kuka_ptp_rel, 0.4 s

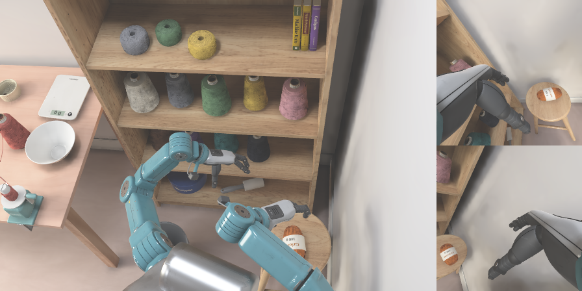R joints 155 -2 -75 91 -91 113 -79, 466 54 1059, 13 -3 -99, 97 -20 14, 96, tips 15 -12 123, 21 106 124, 4 106 125. L joints 39 61 22 127 86 -95 24, 488 337 871, -1 -27 -96, -97 24 -6, 96, tips 15 12 123, 21 -106 124, 4 -106 125. Torso joints 73. Camera 165 -289 2183, 23 48 -84, 80 -59 -12

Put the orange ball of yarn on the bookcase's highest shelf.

L: PTP_REL {A1 -4.20, A2 -10.71, A3 -8.20, A4 -8.29, A5 -4.03, A6 10.27, A7 -14.17}
